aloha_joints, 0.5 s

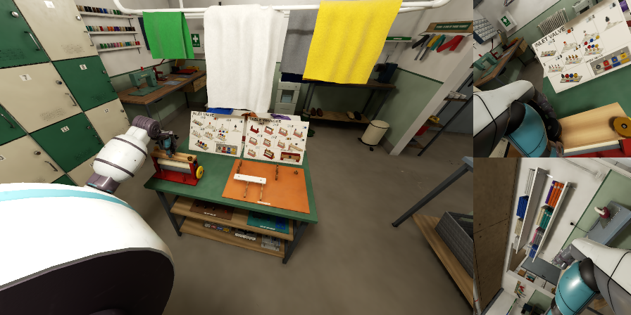R joints -28 20 50 136 53 -12 87, 396 -562 411, 91 39 15, 39 -92 3, 119, tips 21 -14 152, 30 130 154, 6 130 155. L joints 3 50 37 97 37 -77 20, 492 806 197, -1 0 -100, -77 -64 1, 44, tips 22 -26 153, 30 -90 154, 6 -91 154. Torso joints 540. Base. Head 37 39. Camera 133 52 749, 62 47 -63, 61 -79 0
[0.048, 0.865, 0.639, 1.685, 0.649, -1.347, 0.349, 0.37, 0.022, -0.026, 0.153, 0.030, -0.090, 0.154, 0.006, -0.091, 0.154, -0.495, 0.348, 0.867, 2.370, 0.918, -0.206, 1.517, 1.00, 0.021, -0.014, 0.152, 0.030, 0.130, 0.154, 0.006, 0.130, 0.155, 0.540, 0.000, 0.000, 0.000, 0.653, 0.679]

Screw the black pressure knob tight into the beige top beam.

[0.297, 0.797, 0.438, 1.671, 0.108, -1.774, 1.108, 0.29, 0.021, -0.030, 0.153, 0.030, -0.086, 0.154, 0.006, -0.086, 0.154, -0.498, 0.348, 0.868, 2.371, 0.919, -0.204, 1.517, 1.00, 0.021, -0.014, 0.152, 0.030, 0.130, 0.154, 0.006, 0.130, 0.155, 0.540, 0.000, 0.000, 0.000, 0.651, 0.679]
